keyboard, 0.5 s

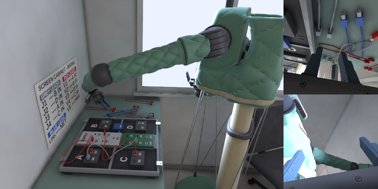R 399 486 1449, -40 -86 -31, -78 14 60, 110. L -242 706 1321, 62 78 -6, 9 1 100, 33. Base. Camera 1664, 0 41 91, 100 -1 0

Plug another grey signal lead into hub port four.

L> d31 f53 s10 q2 x12
